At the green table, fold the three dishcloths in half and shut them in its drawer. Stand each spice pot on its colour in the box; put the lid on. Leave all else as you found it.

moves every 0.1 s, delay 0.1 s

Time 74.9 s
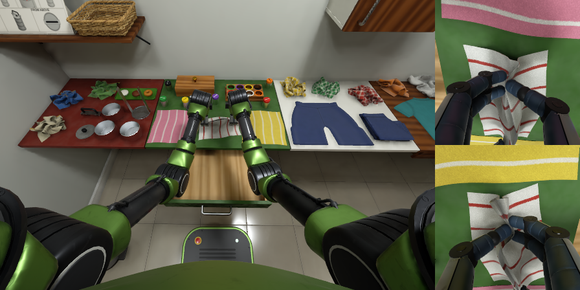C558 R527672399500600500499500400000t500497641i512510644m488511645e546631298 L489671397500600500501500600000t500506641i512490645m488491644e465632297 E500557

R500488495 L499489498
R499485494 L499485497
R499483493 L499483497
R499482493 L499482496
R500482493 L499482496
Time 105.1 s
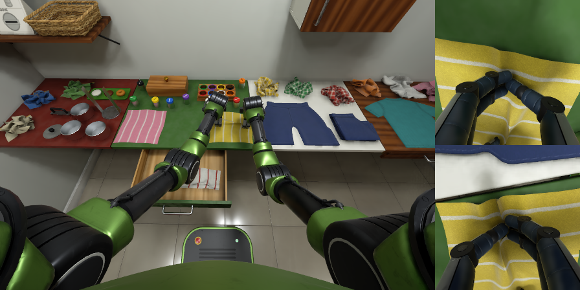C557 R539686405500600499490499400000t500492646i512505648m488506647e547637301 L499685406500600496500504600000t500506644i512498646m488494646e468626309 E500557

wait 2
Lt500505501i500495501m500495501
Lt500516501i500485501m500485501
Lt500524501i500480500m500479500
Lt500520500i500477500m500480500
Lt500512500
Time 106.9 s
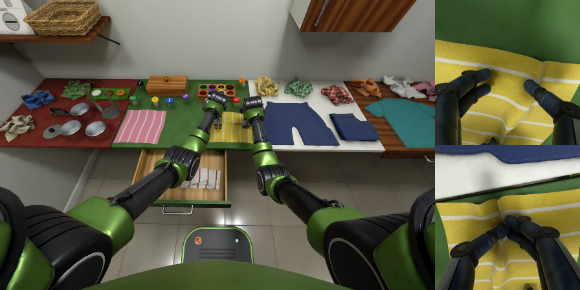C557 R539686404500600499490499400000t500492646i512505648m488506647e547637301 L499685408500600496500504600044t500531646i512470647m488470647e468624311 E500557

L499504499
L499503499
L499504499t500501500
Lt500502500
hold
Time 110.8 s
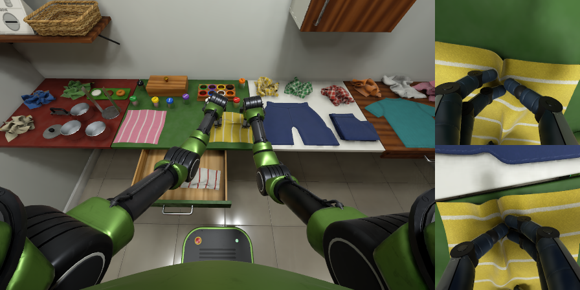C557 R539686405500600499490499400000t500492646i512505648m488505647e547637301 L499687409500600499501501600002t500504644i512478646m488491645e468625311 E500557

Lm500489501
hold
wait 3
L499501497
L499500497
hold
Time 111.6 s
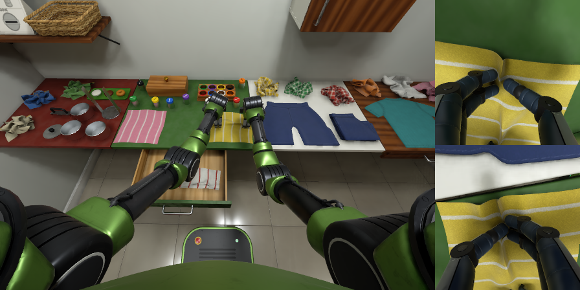C557 R539686405500600499490499400000t500492646i512505648m488505647e547637301 L499687409500600498501502600006t500503644i512478646m488482645e468624311 E500557

hold
hold
L500501498
L500502498
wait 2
Li500509501m500508501
Li500512499m500512498
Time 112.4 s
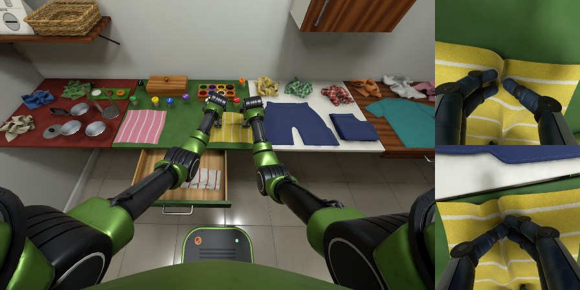C557 R539686404500600499490499400000t500492646i512505648m488505647e547637301 L499687408500600498501502600006t500502644i512478646m488480646e468625311 E500557

Li500513498m500513497
Li500515496m500514495
Lm500510497
Li500514496
Li500514496
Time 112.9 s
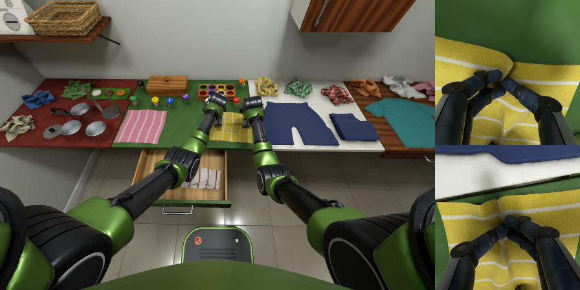C557 R541687405500600499492499400000t500492646i512505648m488505647e550638303 L501687408500600498499502600000t500503644i512486646m488491645e471625311 E500557

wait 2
Li500511496
L499502500
R500499500 L499501500
R500497500 L499499499
R500496500 L499498499
R500495499 L499496498
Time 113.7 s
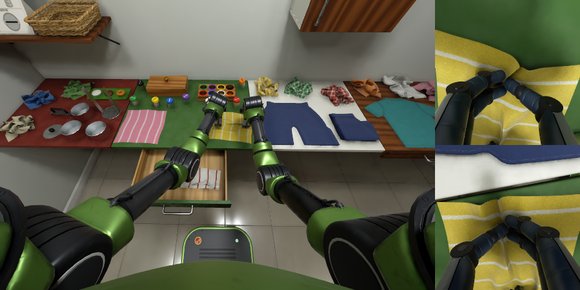C557 R539686405500600499490499400000t500493646i512505648m488505647e547637302 L499687408500600498501502600000t500505645i512490646m488493645e468625311 E500557

R500494499 L499494498501500500500
R500493498 L499493497
R499493499 L500493497
R499494499 L500493498501500500500
R500494499 L500493498
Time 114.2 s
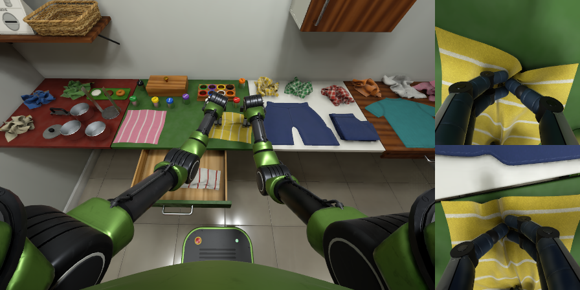C557 R539684404500600499490499400000t500493646i512505648m488505647e547637301 L499685407500600499501501600000t500506645i512493645m488495644e468626309 E500557

R500494499 L499493498
R500494499 L499492498
R500494499 L499492498501500500500
R500494499 L499493498
R500494499501499500500 L499494498
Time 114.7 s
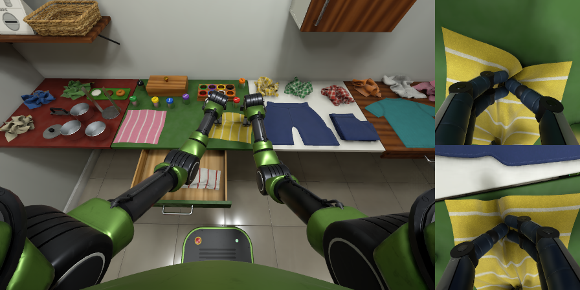C557 R539682404500600499490499400000t500493646i512505648m488505647e547637301 L499683407500600499500501600000t500506645i512493645m488495644e467627309 E500557

R500495499 L500494498
hold
R500498499
L499498499
hold
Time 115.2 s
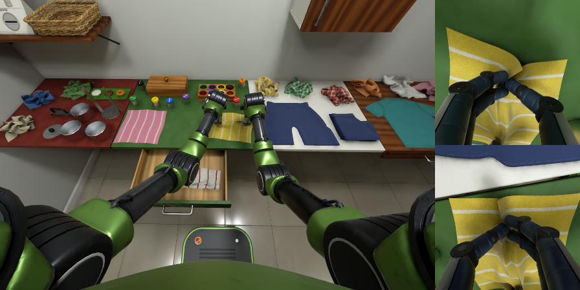C557 R539681404500600500491500400000t500493646i512505648m488505647e547637301 L499681407500600500501500600000t500506645i512493645m488495644e467627308 E500557

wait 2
R500497499 L500497498
R500494499 L500495498
R500491498 L500491497
R499488497 L499488496
R499487497 L499487495
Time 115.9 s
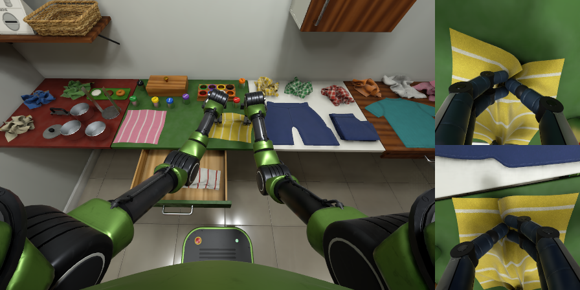C557 R539679404500600500491500400000t500493646i512505648m488505647e547637301 L499679407500600500500500600000t500506645i512493645m488495644e467627308 E500557

R499486497 L499487495
R500486497 L500486495
R500486498 L500486495
R500486498 L500486495
R500486498 L499486495
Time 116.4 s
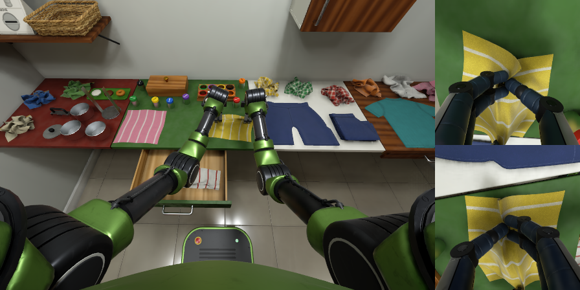C557 R539674404500600500491500400000t500493646i512505648m488505647e547637301 L499674405500600500501500600000t500506645i512493645m488495644e467628307 E500557

R500485497 L499486496
R500485497 L499486496
R500486497 L499485496
R499486497 L500485495
R499486497 L500486495
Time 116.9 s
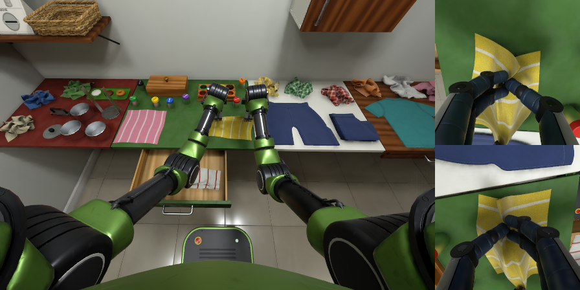C557 R539669403500600500491500400000t500493646i512505648m488505647e547636302 L499669404500600500500500600000t500506645i512493645m488496644e467629307 E500557

R499486496 L500486494
R500486495 L499486494
R500487494 L499487493
R500488493 L499487493
R500488492 L499488492
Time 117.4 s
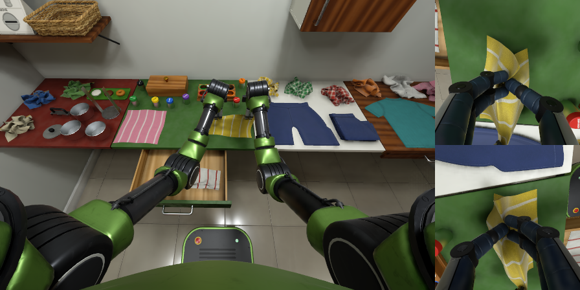C557 R539664402500600500491500400000t500493646i512505648m488505647e547636302 L499664402500600500501500600000t500506645i512493645m488496644e467629306 E500557

R499487492 L499487492
R499487492 L500488492
R499487492 L500487491
R500488492 L500488491
R500487492 L499487491
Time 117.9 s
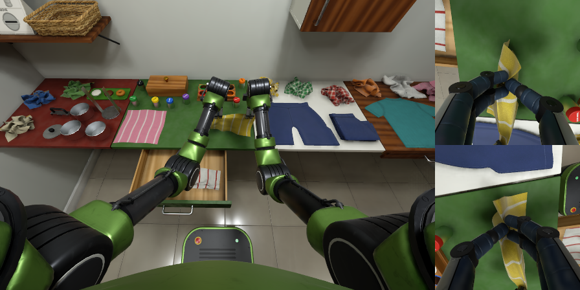C557 R539659399500600500491500400000t500493646i512505648m488505647e546637302 L499660399500600500500500600000t500506645i512493645m488496644e467630305 E500557

R500487492 L499488492
R499487492 L499487492
R499488492 L499488492
R499487492 L500487492
R500488492 L500488491
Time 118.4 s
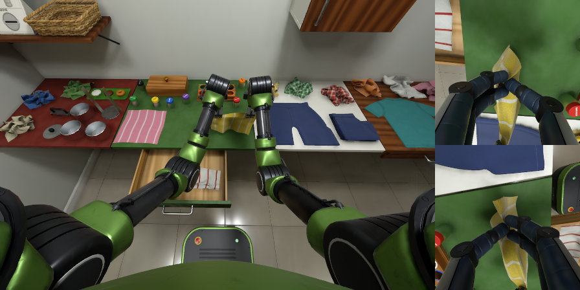C557 R539655396500600500491500400000t500493646i512505648m488505647e546637301 L499655397500600500501500600000t500506645i512493645m488496644e468631304 E500557

R500489493 L500489492
R500491494 L500491494
L499494496
hold
hold
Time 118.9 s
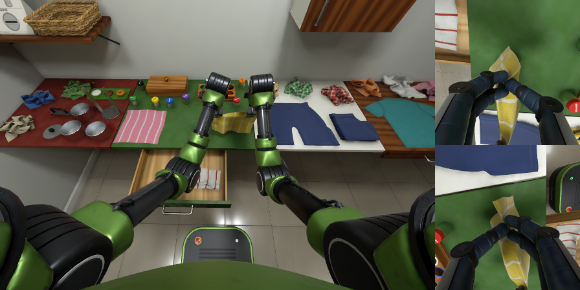C557 R539652394500600500491500400000t500493646i512505648m488505647e546637301 L499652394500600500501500600000t500506645i512493645m488496644e468631304 E500557

hold
hold
hold
hold
hold
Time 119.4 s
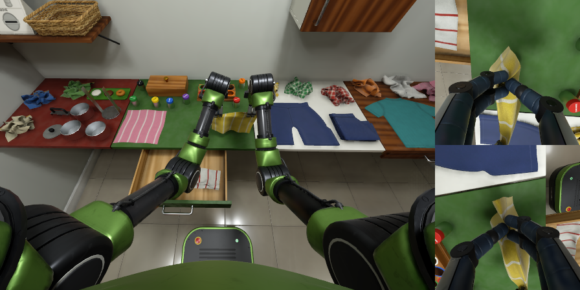C557 R539652394500600500491500400000t500493646i512505648m488505647e546637301 L499652394500600500501500600000t500506645i512493645m488496644e468631304 E500557

hold
hold
hold
R498498494 L498499494501500500500
R495498489501500500500 L495498489
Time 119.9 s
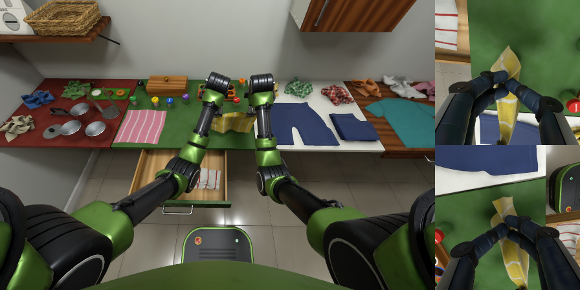C557 R539652394500600500491500400000t500493646i512505648m488505647e546637301 L499652394500600500501500600000t500506645i512493645m488496644e468631304 E500557

R492497482 L492497481502500500500
R489497476502499499500 L489496476502500500500
R487496472503499499500 L487496472503500500500
R487495470503499500500 L486496471503500500500
R486496470503498500500 L486496470503500500500
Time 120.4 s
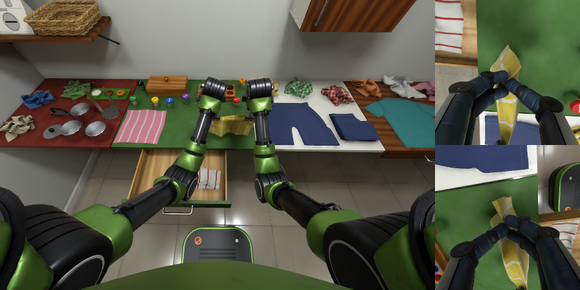C557 R535651387500600503492503400000t500493646i512505648m488505647e545640296 L496651387500600503500497600000t500506645i512493645m488496644e466636299 E500557

R486496470503498500500 L486496470
R486496470 L486496470502500500500
R487497470503499500500 L486497470503500500500
R487498470 L486498470
R487499470503499500500 L487500469503500501500
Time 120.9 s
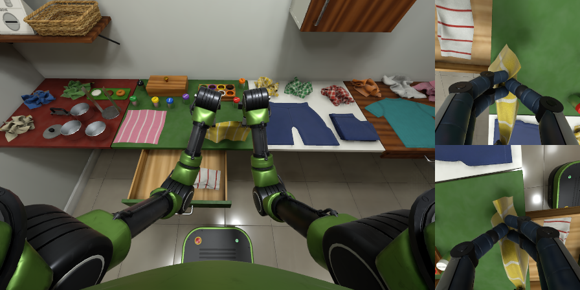C557 R530649376500600507494507400000t500493646i512505648m488505647e544646288 L490649376500600507500493600000t500506645i512493645m488496644e462643290 E500557

R486501470503500500500 L487501469503500501500
R487502470503500500500 L487502470503500500500
R487502470503500500500 L486502470503500500500
R487502470503500500500 L486502470503500500500
R487502470503500500500 L486502470503500500500
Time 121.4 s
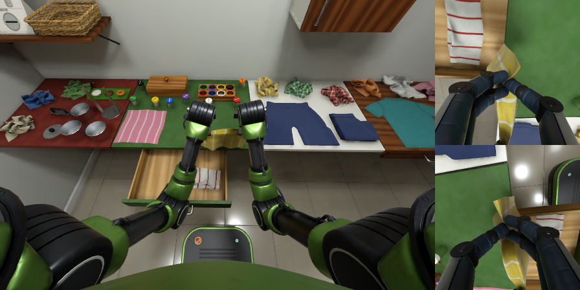C557 R525650365500599511494511401000t500493646i512505648m488505647e544650278 L485650365500599511500489599000t500506645i512493645m488496644e458649279 E500557

R487502470504500500500 L487502470504500500500
R487502470504500500500 L487502470
R487503470504500500500 L487503471503500500500
R489502474 L489502474503500500500
R491502479502500500500 L491502479
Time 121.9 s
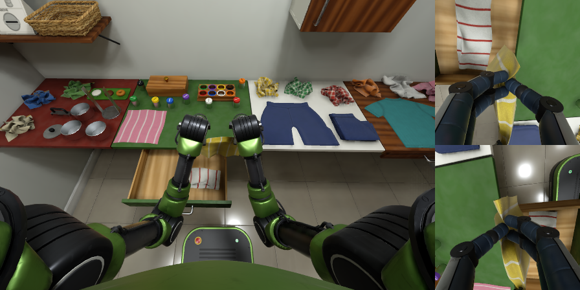C557 R520651354500599516494516401000t500493646i512505648m488505647e544653267 L480651354500599516500484599000t500506645i512493645m488496644e453653268 E500557

R494501487 L494501486
hold
hold
hold
L500499499
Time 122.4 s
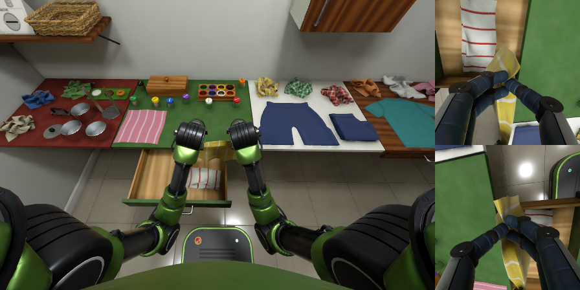C557 R521652350500598517496517402000t500493646i512505648m488505647e549655263 L481652350500598517499483598000t500506645i512493645m488496644e454655262 E500557

hold
hold
B500506500
B500518500
R499499499 B500531500
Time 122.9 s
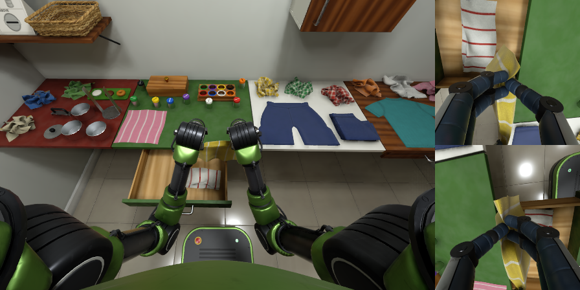C557 R520652350500598517496517402000t500493646i512505648m488505647e548655263 L480652350500598517499483598000t500506645i512493645m488496644e454655262 E500557

B500543500
B499553500
B499560499
B499564499
B500566499
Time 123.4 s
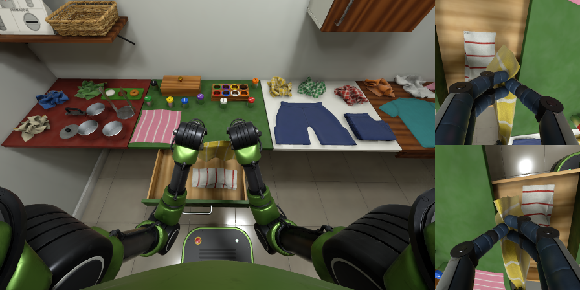C558 R515651348500598517495517402000t500493646i512505648m488505647e546654260 L475651347500598517500483598000t500506645i512493645m488496644e451654260 E500557

B500566500
B500563500
B500557500
B500549499
B499539500
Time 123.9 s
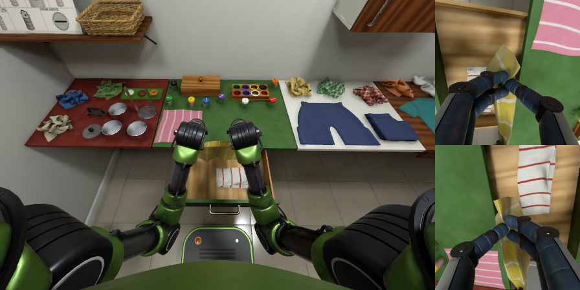C558 R518650345501598517494517402000t500493646i512505648m488505647e548652258 L478650345501598517501483598000t500506645i512493645m488496644e453653258 E500557

B499527500
B500514500
hold
hold
hold
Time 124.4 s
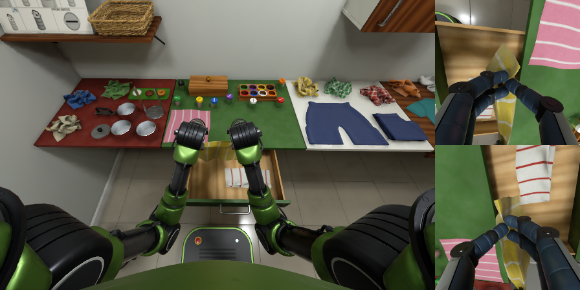C558 R521652348500598517494517402000t500493646i512505648m488505647e547655260 L481652348501598517501483598000t500506645i512493645m488496644e453655260 E500557

hold
hold
hold
hold
hold
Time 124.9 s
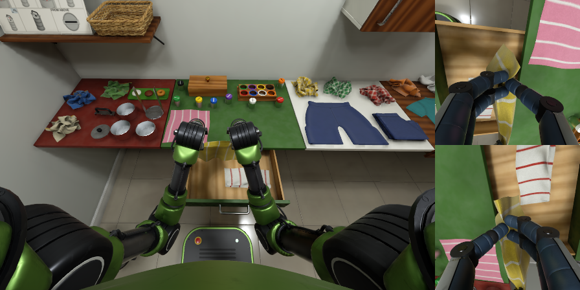C558 R520652347500598517494517402000t500493646i512505648m488505647e546655260 L479652348501598517501483598000t500506645i512493645m488496644e451655260 E500557

hold
hold
R500500499 L500500499
R500504500501500500500 L500504500501500500500
R500509501 L500509501
R500517502502500500500 L500517502502500500500
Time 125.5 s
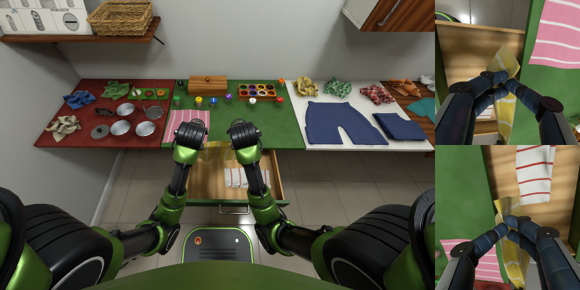C558 R519652348500598518494518402000t500493646i512505648m488505647e546655260 L479652348500598517501483598000t500506645i512493645m488496644e451655260 E500557

R500523504503499500500 L500523504503500500500
R500528504504499500500 L500528505504500500500
R500530505505499500500 L500530505505500500500
R500530505505499500500 L500530505505500500500
R500530505505499500500 L500530505505500500500
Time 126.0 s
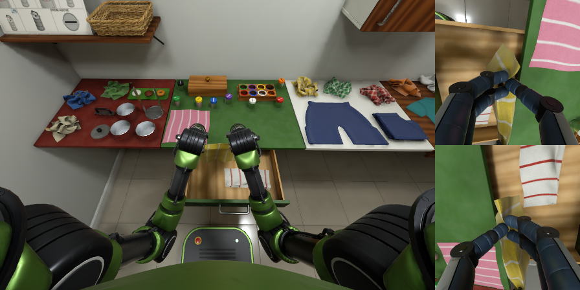C557 R523662352500598521495521402000t500493646i512505648m488505647e552657257 L483662352500598521501479598000t500506645i512493645m488496644e452657257 E500557

R500530505504499500500 L500529505505500500500
R500530504504499500500 L500529504504500500500
R500527502504500500500 L500527502504500500500
R500525499504500500500 L500525499504500500500
R500521496504500500500 L500522497504500500500
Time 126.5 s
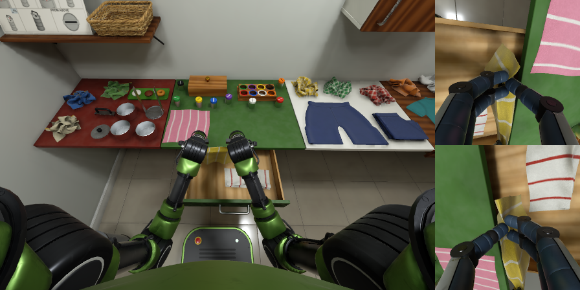C558 R519672352500596526496526404000t500493646i512505648m488505647e552656247 L479672352500596527501473596000t500506645i512493645m488496644e446656248 E500557

R500519494504500500500 L500519494504500500500
R500517493504500500500 L500517493504500500500
R500516492504500500500 L500516492504500500500
R501515491 L500515491
R500513490503500500500 L500514490503500500500
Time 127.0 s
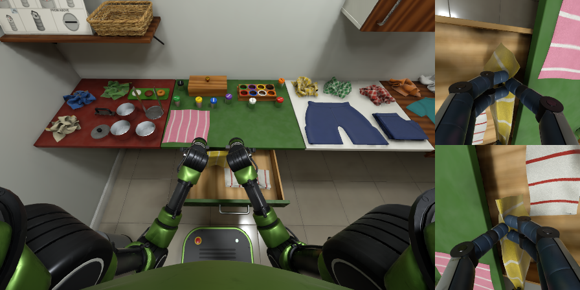C558 R519680350500595531496531405000t500493646i512505648m488505647e555656241 L480680350500595531501469595000t500506645i512493645m488496644e443656242 E500557

R500511489 L500512489
R500510488502500500500 L500511488502500500500
R500510488 L500511488
R500509488502500500500 L500511488502500500500
R500509488 L499511488
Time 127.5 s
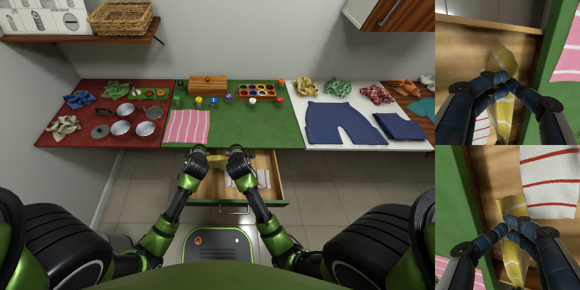C558 R519685347500594534496534406000t500493646i512505648m488505647e558656236 L480685347500594534501466594000t500506645i512493645m488496644e440656236 E500557

R500510488 L500511487
R500509488501500500500 L500510487501500500500
R500510488501500500500 L500511487
R500509488 L500510488501500500500
R500509487501500500500 L500510488
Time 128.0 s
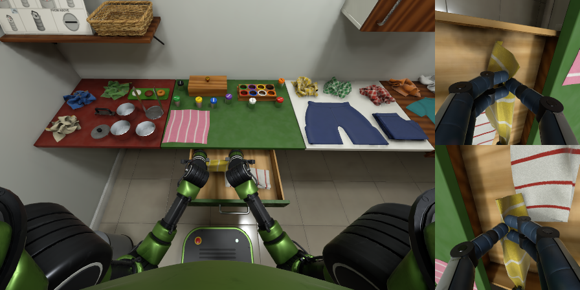C558 R519688343500594535496535407000t500493646i512505648m488505647e560656232 L479689343500593536500464593000t500506645i512493645m488496644e437655232 E500557

R500509487 L500510488
R500509487 L500510488501500500500
R500509488501500500500 L500510487
R501509488 L500510487
R500510487 L500510487
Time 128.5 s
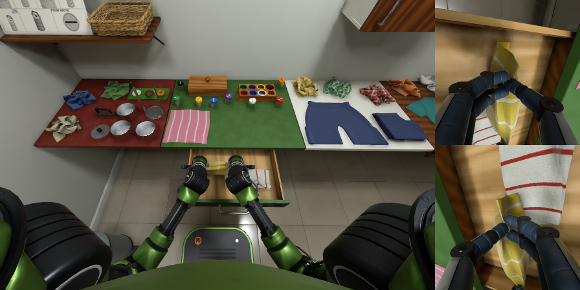C558 R519692338500593536496536407000t500493646i512505648m488505647e563655228 L479694338500593537500463593000t500506645i512493645m488496644e434655228 E500557

R500509488 L500510488
R500509487 L499511488
R500509488 L500510488501500500500
R500509488 L500510488
R500508489 L500509488500500500500
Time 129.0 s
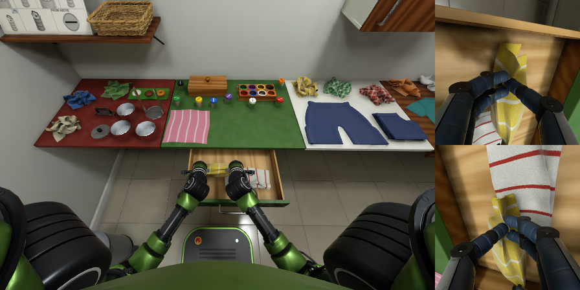C558 R519696333500593537496537407000t500493646i512505648m488505647e566654225 L479698334500593537500463593000t500506645i512493645m488496644e431654225 E500557

R501508489 L500509489
R500507490 L500508490
R500507490 L500508490499500500500
R500507490499500500500 L500508490
R500507490 L500508490
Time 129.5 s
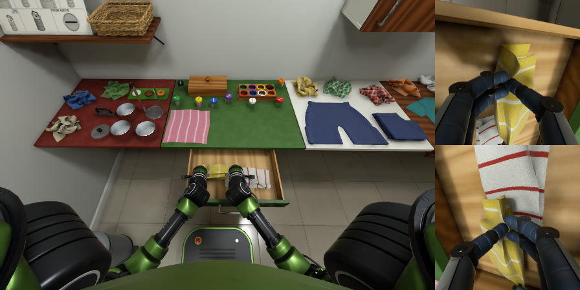C558 R519699329500593537496537407000t500493646i512505648m488505647e569653222 L479701330500593537500463593000t500506645i512493645m488496644e428653223 E500557

R500507490 L500508490499500500500
R500507490499500500500 L500508490
R500507490 L500508490499500500500
R500507490 L500508490
R500508490499500500500 L499508490499500500500
